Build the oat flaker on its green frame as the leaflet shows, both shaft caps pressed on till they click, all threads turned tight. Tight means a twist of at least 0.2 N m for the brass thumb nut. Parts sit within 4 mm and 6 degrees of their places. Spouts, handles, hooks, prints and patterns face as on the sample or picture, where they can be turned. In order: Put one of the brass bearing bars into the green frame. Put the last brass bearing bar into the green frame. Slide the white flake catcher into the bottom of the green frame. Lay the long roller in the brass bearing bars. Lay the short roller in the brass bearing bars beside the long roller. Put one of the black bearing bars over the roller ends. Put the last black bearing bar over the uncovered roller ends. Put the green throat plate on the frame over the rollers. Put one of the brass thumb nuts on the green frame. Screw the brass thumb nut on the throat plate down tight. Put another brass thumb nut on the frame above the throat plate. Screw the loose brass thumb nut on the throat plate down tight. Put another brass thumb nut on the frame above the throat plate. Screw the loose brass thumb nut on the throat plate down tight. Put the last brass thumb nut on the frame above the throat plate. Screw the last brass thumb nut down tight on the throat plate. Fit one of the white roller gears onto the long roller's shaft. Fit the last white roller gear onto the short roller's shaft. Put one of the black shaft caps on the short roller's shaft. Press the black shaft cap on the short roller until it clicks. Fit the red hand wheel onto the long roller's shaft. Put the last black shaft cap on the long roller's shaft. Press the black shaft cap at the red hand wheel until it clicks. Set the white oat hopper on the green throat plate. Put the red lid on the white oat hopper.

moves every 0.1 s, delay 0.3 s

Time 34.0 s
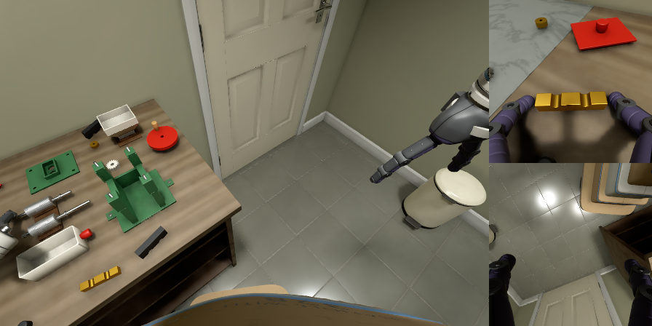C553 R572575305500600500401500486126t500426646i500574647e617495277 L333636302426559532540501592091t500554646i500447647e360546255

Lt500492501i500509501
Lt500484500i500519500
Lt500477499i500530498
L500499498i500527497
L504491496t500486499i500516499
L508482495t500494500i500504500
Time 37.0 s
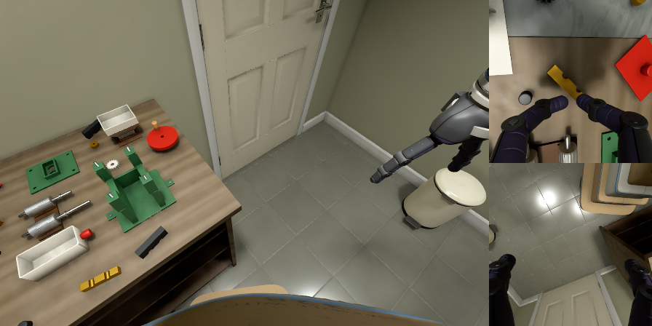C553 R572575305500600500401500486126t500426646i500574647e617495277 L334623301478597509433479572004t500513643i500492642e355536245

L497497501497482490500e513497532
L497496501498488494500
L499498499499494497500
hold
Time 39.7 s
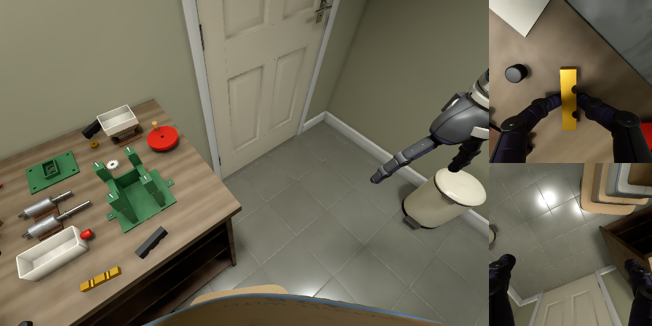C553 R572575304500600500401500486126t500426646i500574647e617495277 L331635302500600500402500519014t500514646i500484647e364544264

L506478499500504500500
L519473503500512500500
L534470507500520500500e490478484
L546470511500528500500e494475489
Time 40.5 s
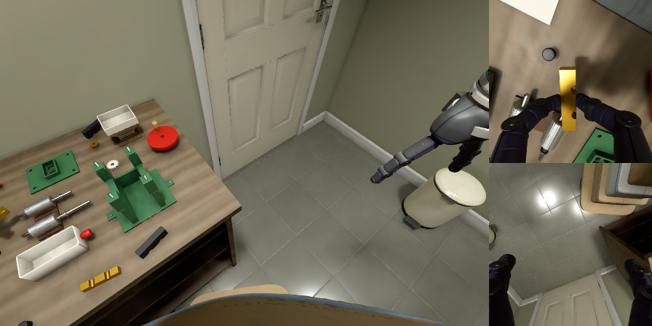C553 R572575305500600500401500486126t500426646i500574647e617495277 L346622305499600500414499550011t500512645i500484646e360535257

L546478510499539499500e510481516
L544479510500538499500e512482518
L543480509500539500500
L543479509500539500500
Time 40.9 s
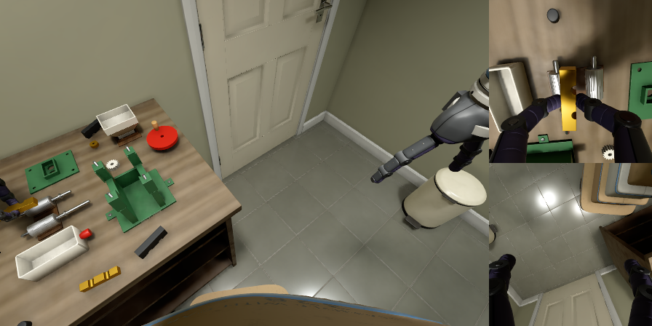C553 R572575304500600500401500486126t500426646i500574647e617495276 L366613310499600500453500588011t500512645i500484646e361525259

L544479510500538499500e520479522
L546478511499538499500e523477523
L547478511499538500500e525479523
L549477511500537500500e528482524
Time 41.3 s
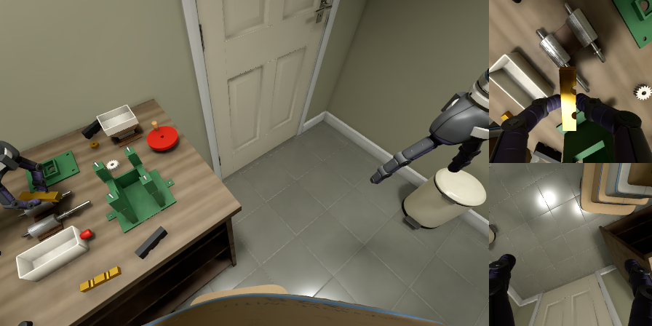C553 R572575304500600500401500486126t500426646i500574647e617495277 L387604315499600500515500599011t500512645i500484646e368516268

L550477511500535499500e530483523
L546485510500531499500e529487521
L535498507500524499500
L520509504500515499500
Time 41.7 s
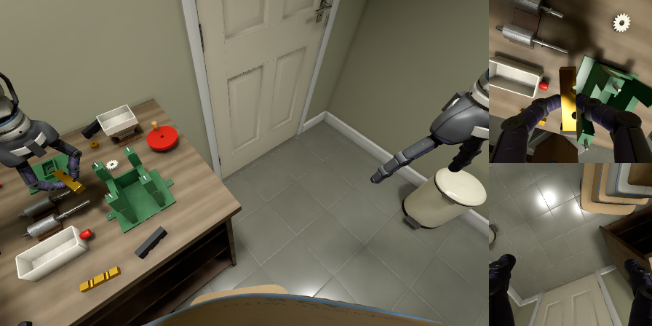C553 R572575304500600500401500486126t500426646i500574647e617495276 L404596319499600500559501581011t500512645i500484646e376510275

L506514501500507499500
L499510499
hold
hold
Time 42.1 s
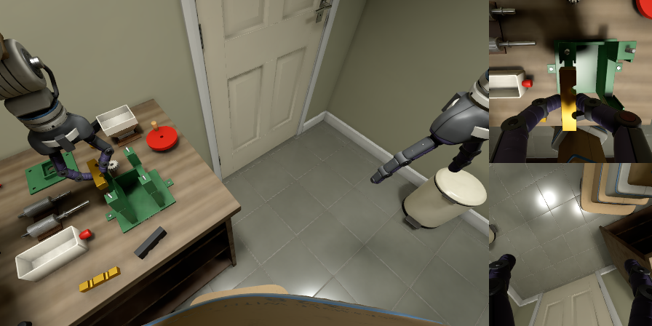C553 R572575304500600500401500486126t500426646i500574647e616495276 L416597321500600500580501560011t500512645i500484646e385507282

hold
hold
hold
L499499499
L498499499
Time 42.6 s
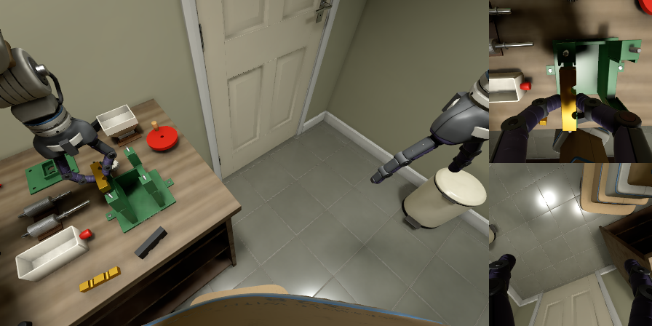C553 R572575304500600500401500486126t500426646i500574647e617495276 L416599321500600500581500559011t500512645i500484646e385509282

hold
hold
Lt500472484i500543471
hold
L500499498501500501500
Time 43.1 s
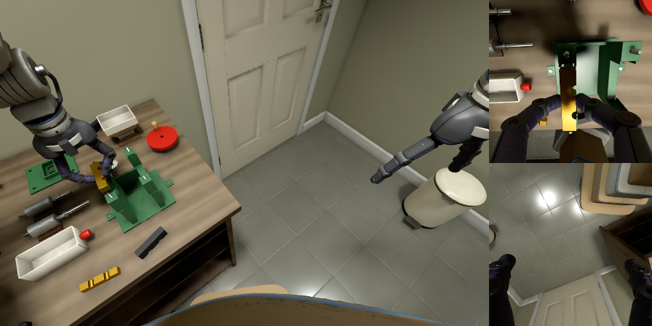C553 R572575304500600500401500486126t500426646i500574647e617495276 L416599322500600500581500559011t500512645i500484646e385509282

L501500497503499503500
L501501497504498504500
L501501497504498504500
L501501497502499503500
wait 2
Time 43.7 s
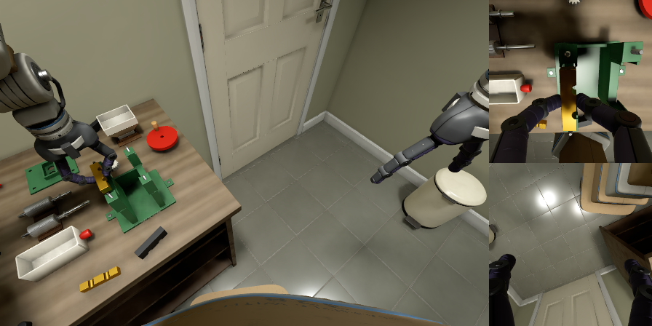C553 R572575304500600500401500486126t500426646i500574647e617495276 L416600321497600503580501560011t500512645i500485646e385509282

hold
L499500499501500500500
L499502499
L499502499501500500500
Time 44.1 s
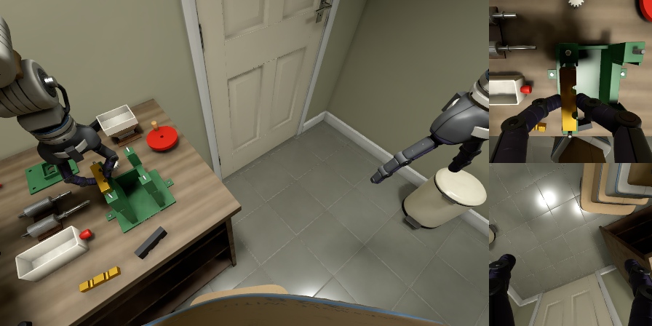C553 R572575304500600500401500486126t500426646i500574647e617495276 L416600321494600505579502561011t500512645i500485646e385509283

L499501499
L500501498
L500501498
L501500497
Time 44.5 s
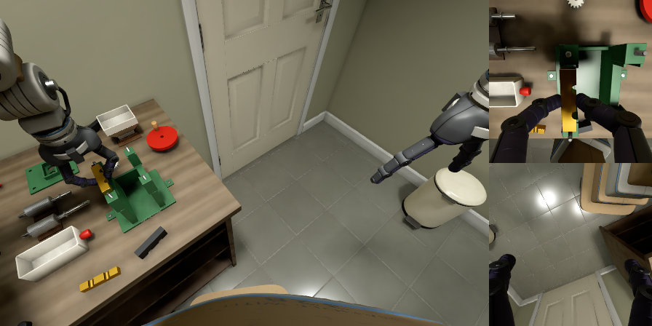C553 R572575304500600500401500486126t500426646i500574647e617495276 L416602321494600506579501561011t500512645i500485646e385509283

L501500496
hold
L501500496
L501501496
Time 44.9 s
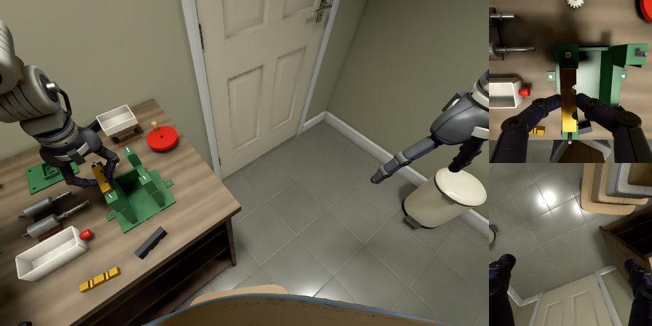C553 R572575304500600500401500486126t500426646i500574647e617495276 L416602321494600506579501561011t500512645i500485646e385510283

L500502497
hold
hold
hold
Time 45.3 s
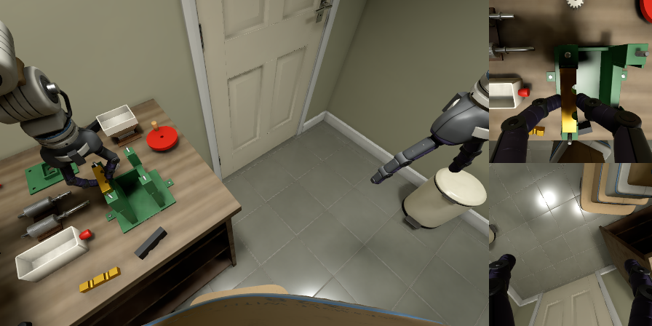C553 R572575304500600500401500486126t500426646i500574647e617495276 L416603321494600507579501561011t500512645i500485646e385510283

L500496497
L501491497
L501492497
hold
hold
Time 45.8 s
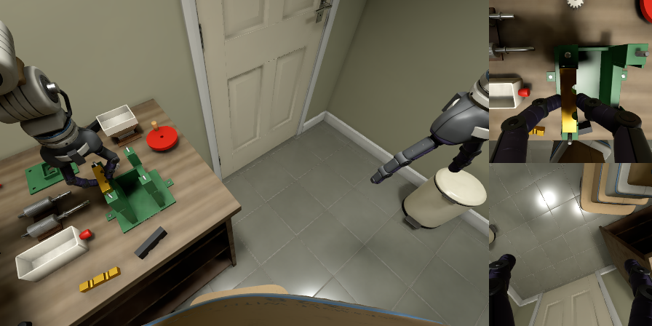C553 R572575304500600500401500486126t500426646i500574647e617495276 L416602321494600506579501561011t500512645i500485646e385509282

hold
L499498500498500498500
L498498501495500497500
L498498501495500497500
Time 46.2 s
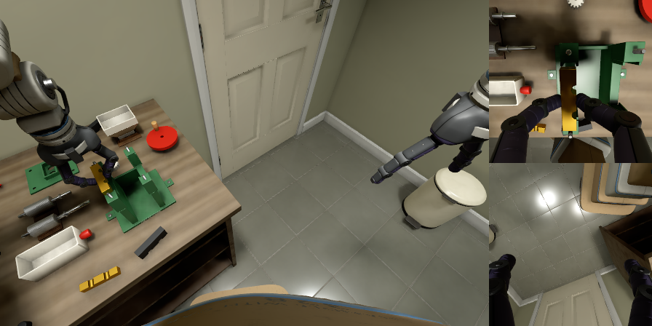C553 R572575304500600500401500486126t500426646i500574647e617495276 L416601321494600506579501561011t500512645i500485646e385509283

L499498501495501497500
L499498500
hold
hold
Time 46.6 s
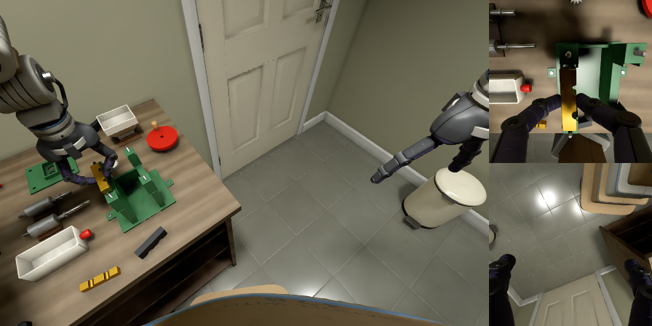C553 R572575304500600500401500486126t500426646i500574647e617495276 L416601321498600500579502561011t500512645i500485646e386510283

hold
L500498498502499502500
L501498497505499503500
L501499497506499503500
L501499497506500503500
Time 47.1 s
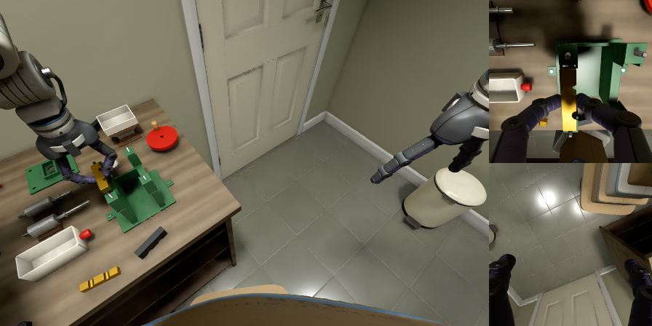C553 R572575304500600500401500486126t500426646i500574647e617495276 L416600322499600498580502560011t500512645i500485646e386510283

L501500497504500502500
L501501498
L500502499
L500501499500500501500
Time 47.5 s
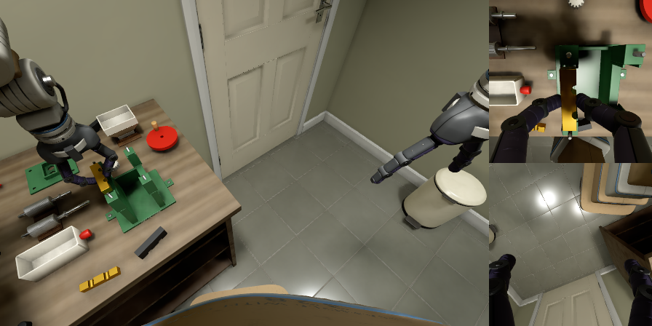C553 R572575304500600500401500486126t500426646i500574647e617495276 L416601321494600506579501561011t500512645i500485646e385509283

L500500498t500473485i500543470
L500500498
L500500497
L501500497
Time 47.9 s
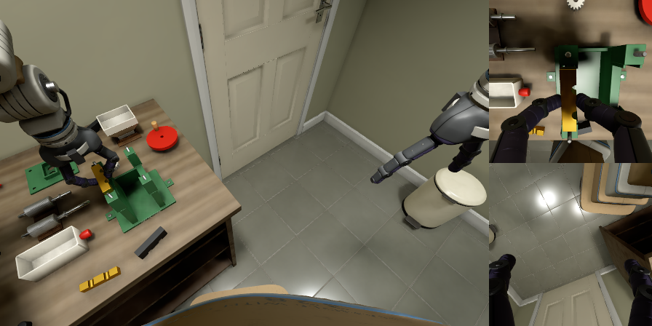C553 R572575304500600500401500486126t500426646i500574647e617495276 L416602321493599507579501561011t500512645i500485646e385510283

hold
L501500497
L501501497
hold
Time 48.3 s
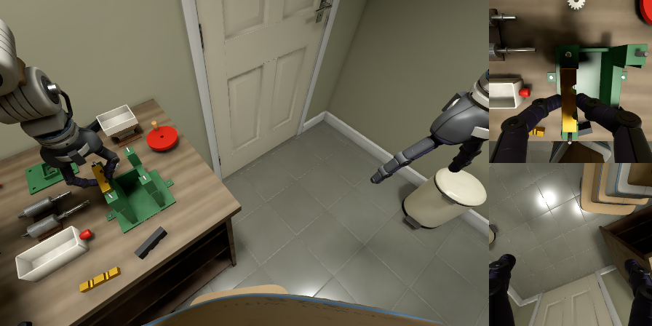C553 R572575304500600500401500486126t500426646i500574647e617495276 L416602321493599507579501562011t500512645i500485646e385510283

L501501497
hold
hold
L501509497
L501518497
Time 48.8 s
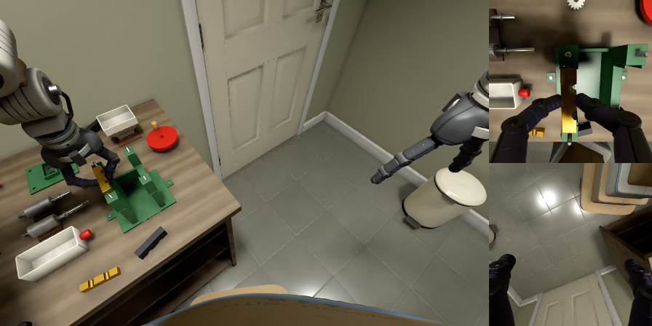C553 R572575304500600500401500486126t500426646i500574647e617495276 L416603321493599508579501561011t500512645i500485646e385510283

L500525497t500471483i500541474
L500530498
L500526499
L500511499t500478486i500530481
L500503497
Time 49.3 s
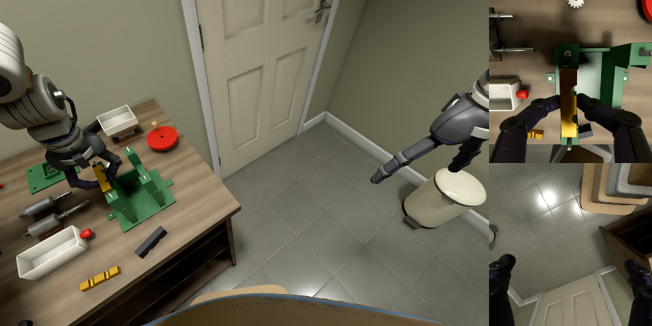C553 R572575305500600500401500486126t500426646i500574647e616495277 L416608321493599507579501561000t500505642i500495641e385515286

Lt500503504i500495506
Li500496505
Lt500501503i500497504
Lt500512500i500488501
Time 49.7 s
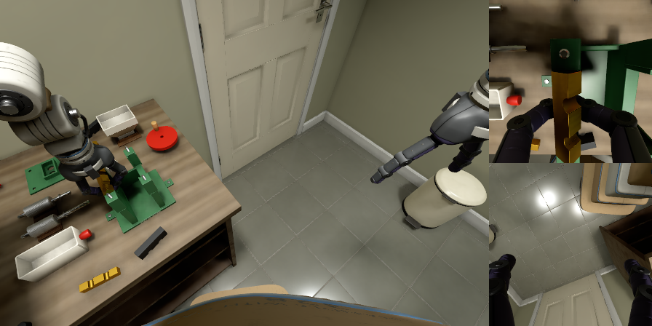C553 R572575304500600500401500486126t500426646i500574647e617495276 L416614321493599507579501561000t500505642i500495641e386517286

Lt500524500i500477501
Li500479500
Lt500513500
hold
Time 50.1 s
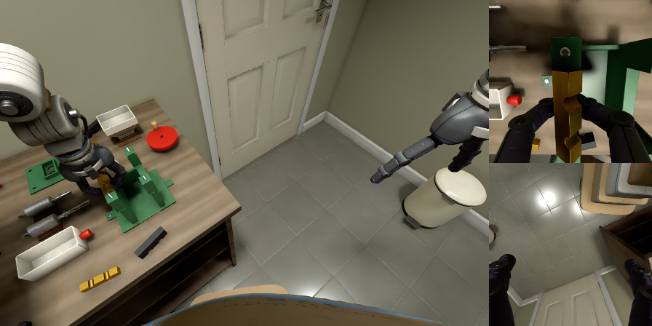C553 R572575304500600500401500486126t500426646i500574647e617495276 L416614321493599507579501561003t500510646i500490646e386517286

hold
hold
hold
L500492498
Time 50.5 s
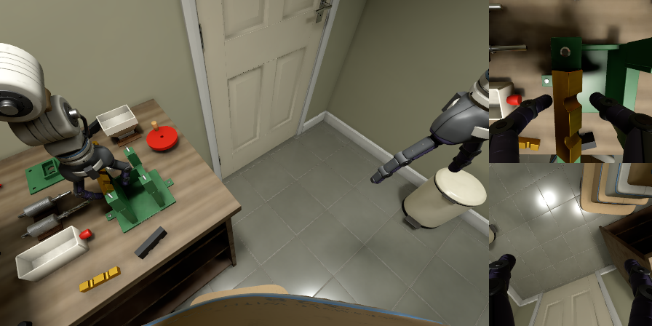C553 R572575304500600500401500486126t500426646i500574647e617495276 L416614321493599507579501561045t500531646i500470646e386517286

L500484498
L499478499
L499476499
L500474499
L500476498
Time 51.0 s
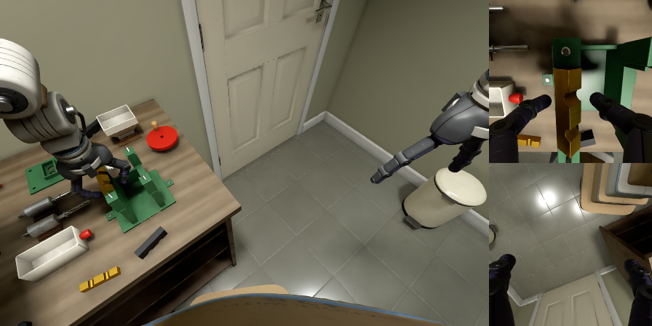C553 R572575304500600500401500486126t500426646i500574647e617495276 L416610321493599507579501561045t500531646i500469646e385514284

L500479498
L500483499
L500490499
hold
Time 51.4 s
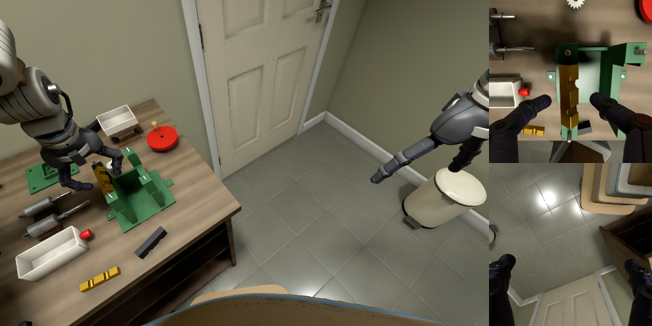C553 R572575304500600500401500486126t500426646i500574647e617495276 L416600321493599508579501561045t500531646i500469646e385509282

L499499499
hold
R499499499t500505500i500494500 L499498497
R493500505500500502500t500512500i500488500 L498494490
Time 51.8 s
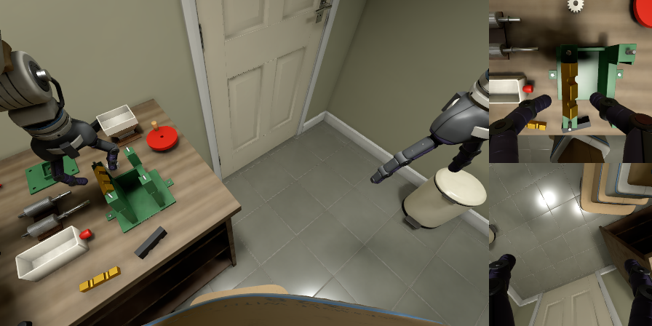C553 R572575304500600500401500486126t500426646i500574647e617495276 L416597321493599507579501561045t500531646i500469646e385508282

R486501513500500504500t500512500i500489500 L495488482499501499500e493488488
R478502522499500508500t500510499i500490499 L491481471498502498500e486481478
R471503529499501512500t500507500i500489500 L488476462498502498500e479482470
R467504534499501516500t500505500i500489500 L486472455497503497500e477482463
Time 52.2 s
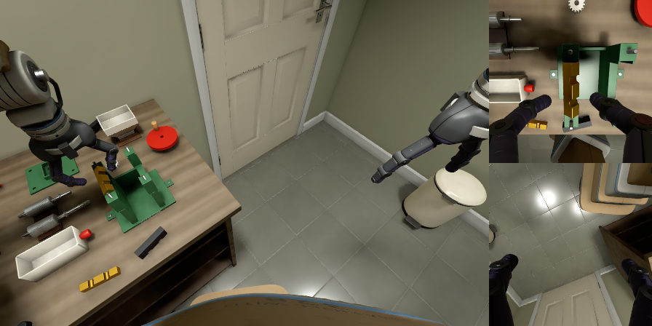C553 R570576306498600500401498486115t500434646i500565647e615495278 L416595319493599507579501561045t500531646i500469646e383505279

R465505536499501519500t500505500i500488500 L485470452496503497500e477482458
R466505536498501521500t500506500i500489500 L486471454496503497500e479487458
R468505534498501521500t500507500i500489500 L488475459496502497500e483494463
R469505534499501521500t500508500i500488500 L491481469497502498500e489495471
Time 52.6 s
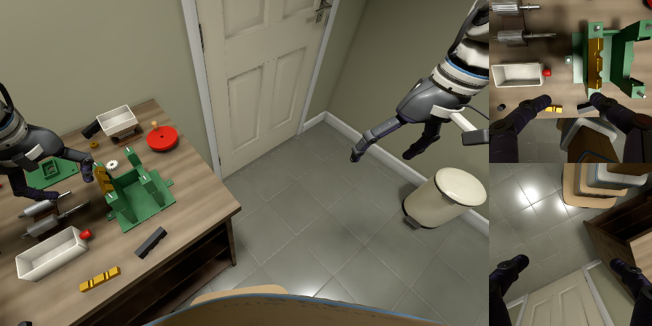C553 R558578319480598498403480487093t500443646i500552647e612499286 L411586303497600505581500558045t500531646i500469646e373497264

R469505535499501521500t500508500i500488500 L494486478e496493480
R468505536499501520500t500508500i500488500 L497493488498500500500e500494491
R467506536498501520500t500508500i500488500
R467506534498501518500t500508500i500488500
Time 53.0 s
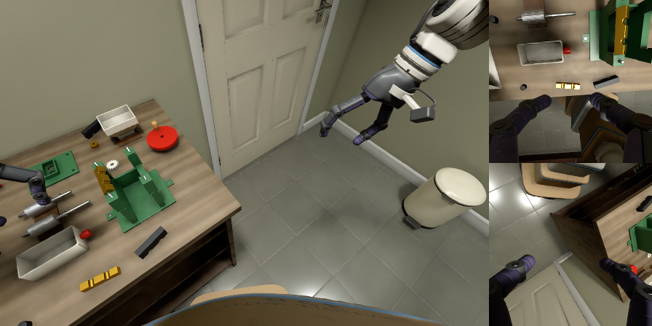C553 R545580332456590495411456489074t500451646i500541647e611505292 L406577290500600502583499556045t500531646i500469646e368496252

R470505530499501514500t500511500i500494500
R476503523500501510500t500512500i500494500
R484501515501501506500t500512500 L500498498
R492499507t500502500
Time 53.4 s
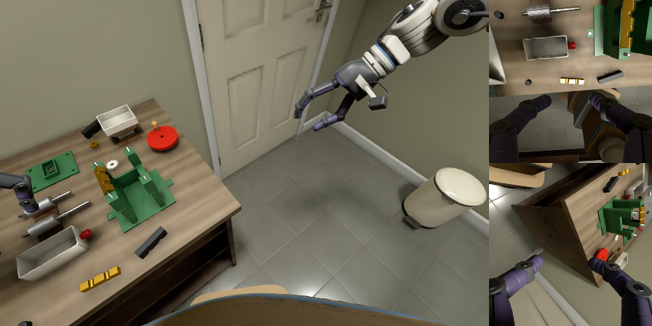C553 R531582347434575493426434491050t500460646i500527647e604515301 L405576287500600500583500556045t500531646i500469646e367494249

Rt500508498i500486496
Rt500505500i500499500
Rt500510498i500488496
Rt500502501i500506502
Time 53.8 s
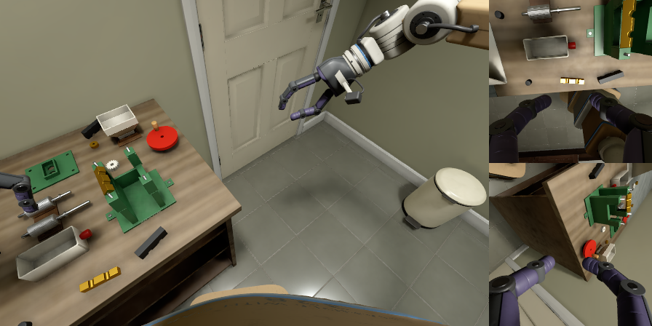C553 R524583355427568493432427491032t500473646i500521647e598520305 L405576287500600500583500556045t500531646i500469646e367494249

hold
Ri500508502
Rt500499500 L501499498
hold
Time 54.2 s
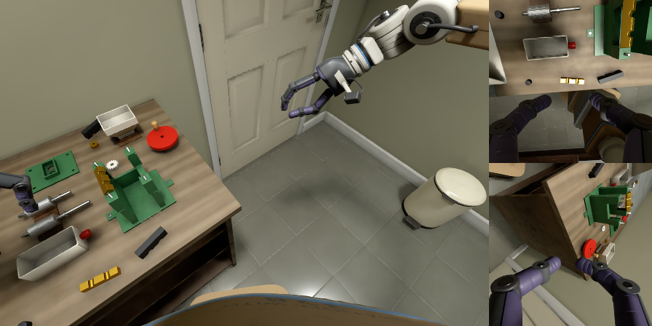C553 R524583355427568493432427492019t500480645i500515645e598520305 L405576287500600500583500556045t500531646i500469646e367494249

hold
hold
B500500501
B499504508
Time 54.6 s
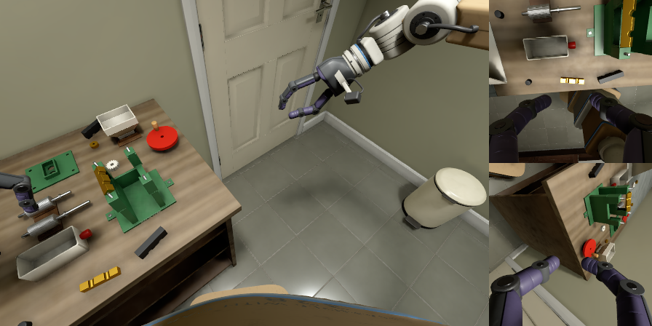C553 R524583355427568493432427492026t500479646i500521647e598520305 L405576287500600500583500556045t500531646i500469646e367494249

B497511520
R498498498500500500500 B494518535
R496498497 B491525549
B489531560
B487536569
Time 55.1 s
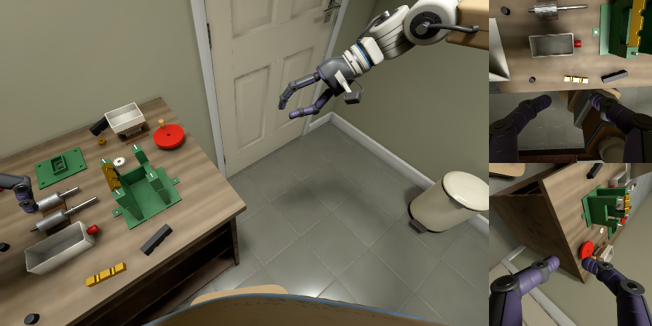C553 R524583355427568493433427492026t500478646i500521647e597520305 L405575286500600500583500556045t500531646i500469646e366494248

B486538574
B486538575
B486538575
B487535569
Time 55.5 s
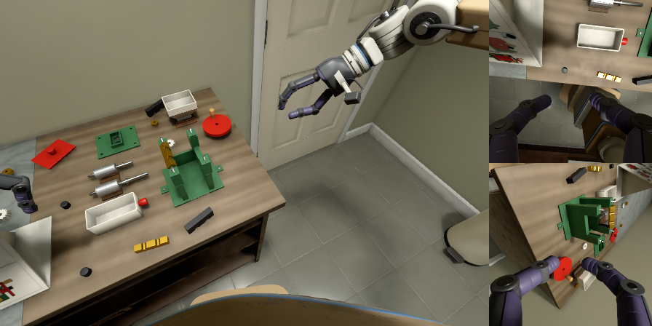C553 R524583355427568493432427492026t500478646i500521647e598520305 L405576286500600500583500556045t500531646i500469646e367494249

B489530560
B491525550
B494518535
B497511520
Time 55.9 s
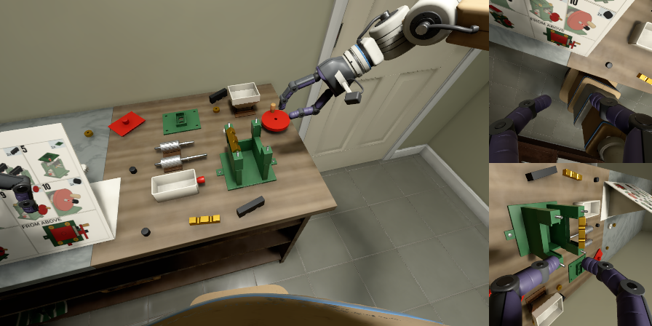C553 R524583355427568493432427492026t500478646i500521647e599520305 L406576286501600500583499556045t500531646i500469646e368494249

L503498500
hold
hold
hold
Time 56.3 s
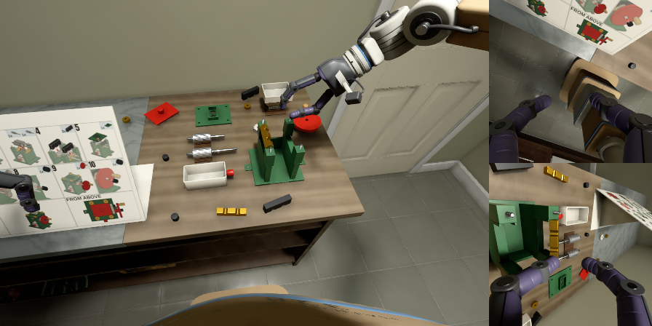C553 R525583355427568493432427492026t500478646i500521647e599520306 L406576287500600500583500556045t500531646i500469646e369494250

hold
hold
hold
hold
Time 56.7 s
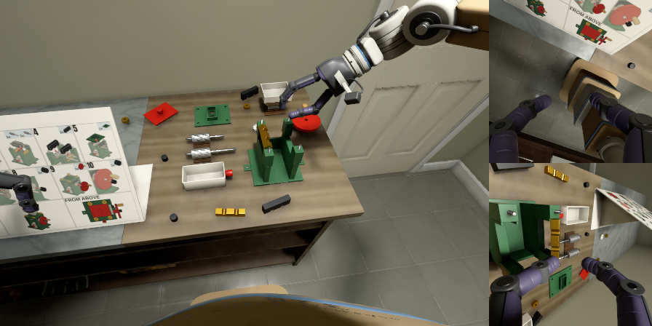C553 R524583355427568493432427492026t500478646i500521647e598520305 L405575287500600500583500556045t500531646i500469646e367494249

R497508498
R493518498
R488529497
R486535497
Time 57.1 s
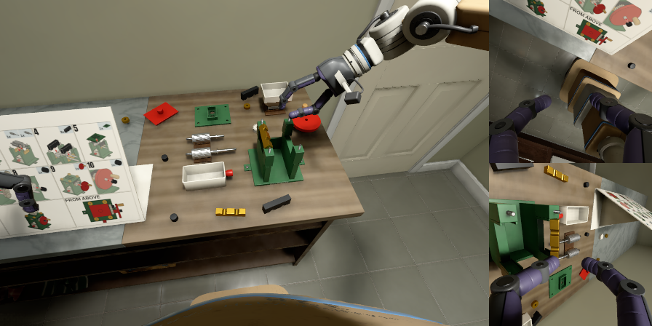C553 R524585355427568493432427492026t500478646i500521647e598521305 L405576287500600500583500556045t500531646i500469646e367494249

R486532497
R486524497
R487516497500501500500
R489510497
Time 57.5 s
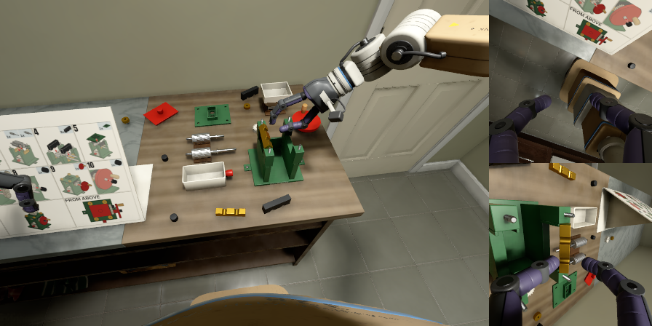C553 R518598355427568493432427492026t500478646i500521647e594529308 L406576287500600500583500556045t500531646i500469646e368494249

R495505498
R499501498
hold
hold
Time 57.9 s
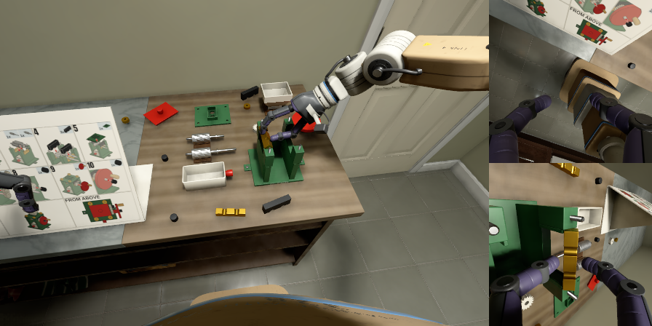C553 R514603354427568493432427492026t500478646i500521647e591533309 L406576287500600500583500556045t500531646i500469646e368494249

Rt500505500i500495500
hold
Rt500505500i500495500
Rt500505500i500495500
Rt500505500i500495500
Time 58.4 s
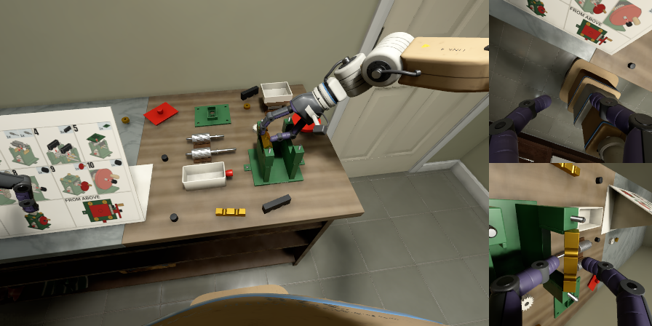C553 R514604354427568493432427492025t500479646i500520647e591533309 L406576287500600500583500556045t500531646i500469646e368494249

Rt500500501i500495500
Rt500506497i500490496
Rt500518491i500474486
Rt500528484i500461474
Rt500530482i500459471
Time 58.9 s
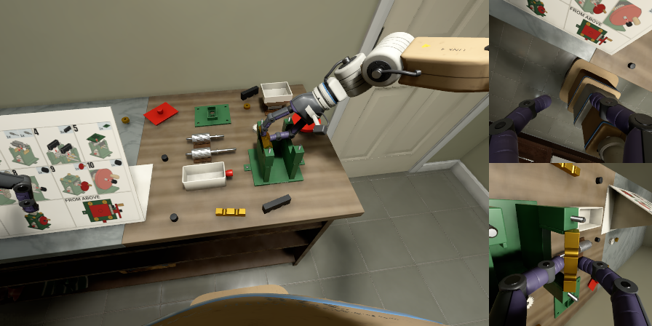C553 R514603354427568493432427492013t500485647i500515648e591533309 L406576287500600500583500556045t500531646i500469646e368494249

R501497499i500459471
R501489499
R501480499501500499500
R503478499501500494500
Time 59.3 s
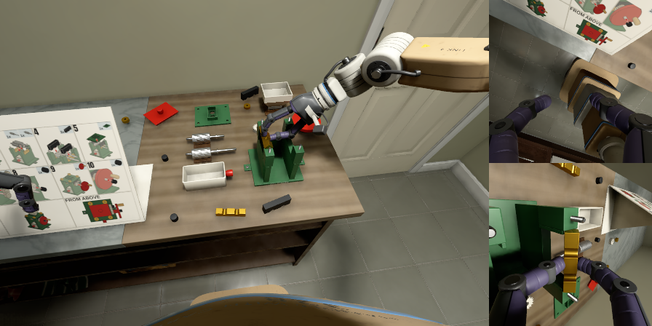C553 R514604354427568493432427492009t500487645i500513646e591533309 L406576287500600500583500556045t500531646i500469646e368494249

R506480500501500487500
R510486500502500483500
R512491501503500481500
R513496501502500481500
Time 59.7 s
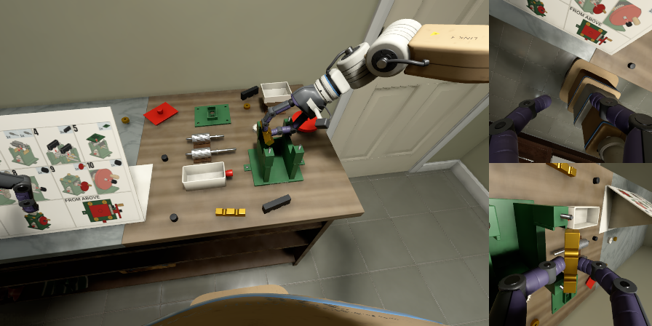C553 R515597354431572494428431492009t500487645i500513646e590525309 L405575287500600500583500556045t500531646i500469646e367494249

R513497501502500480500
R512498500502499480500e466478501
R512498500502499480500
R513498501503500480500
